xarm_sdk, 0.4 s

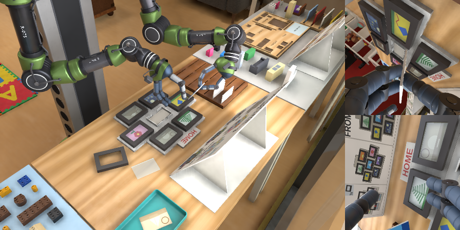R 473 13 140, 63 -3 -78, -76 -23 -61, 62, tips 0 -40 145, 12 39 147, -12 39 147. L 492 172 112, -36 -77 -52, 83 -1 -56, 0, tips 0 7 145, 12 -6 146, -12 -7 146. Base. Camera 924 -625 839, -41 57 -71, 79 61 4
right.set_servo_cartesian([472.6, 12.7, 139.8, -142.0, -9.8, -80.8])
right.set_gripper_position(421)
right.move_thumb(0.0, -40.3, 145.3)
right.move_index(11.5, 39.4, 146.5)
right.move_middle(-11.5, 39.2, 146.9)
left.set_servo_cartesian([491.7, 172.3, 112.5, -133.2, 40.2, 123.5])
left.set_gripper_position(0)
left.move_thumb(0.0, 6.7, 144.8)
left.move_index(11.5, -6.3, 145.8)
left.move_middle(-11.5, -6.6, 145.7)
base.move(0.0, 0.0, 0.0)

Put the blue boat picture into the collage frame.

right.set_servo_cartesian([452.8, 80.2, 143.7, -134.7, -14.8, -73.8])
right.set_gripper_position(423)
right.move_thumb(0.0, -40.3, 145.2)
right.move_index(11.5, 39.1, 146.5)
right.move_middle(-11.5, 39.3, 146.9)
left.set_servo_cartesian([495.5, 126.6, 109.7, -117.6, 36.3, 135.9])
left.move_thumb(0.0, -23.6, 126.5)
left.move_index(11.5, 25.3, 124.1)
left.move_middle(-11.5, 25.0, 124.0)
